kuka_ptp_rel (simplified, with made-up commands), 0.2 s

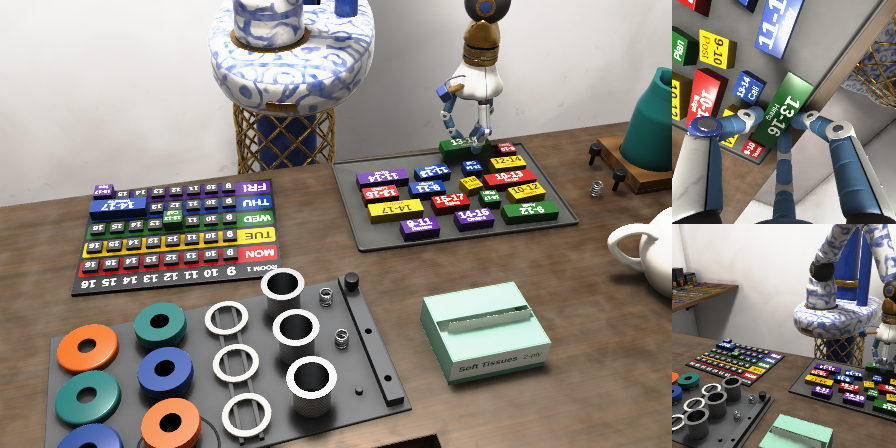R joints -60 37 5 112 -14 29 -118, 270 391 45, 8 2 -100, -97 -24 -9, 28, tips 0 -34 146, 15 8 146, -12 8 145. Torso joints 495. Base. Camera 1272 171 706, -75 -2 -66, -4 100 1

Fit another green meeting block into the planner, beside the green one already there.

PTP_REL {A1 0.19, A2 -0.75, A3 0.27, A4 0.01, A5 0.10, A6 0.74, A7 -0.11}
GRIP(12.7)
